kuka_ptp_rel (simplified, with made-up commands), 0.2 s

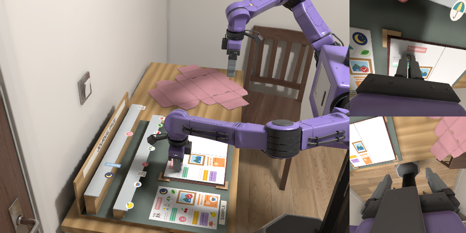R joints 143 24 58 96 106 100 -156, 459 -80 285, 0 0 -100, 0 -100 0, 94. L joints 99 41 67 72 86 86 1, 607 257 49, 0 -16 -99, 1 -99 16, 10. Torso joints 726. Base. Camera 455 1256 919, 14 -82 -55, -98 -18 2

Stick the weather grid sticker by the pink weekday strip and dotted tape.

L: PTP_REL {A1 1.40, A2 -2.98, A3 -2.97, A4 0.28, A5 -4.14, A6 1.50, A7 3.18}
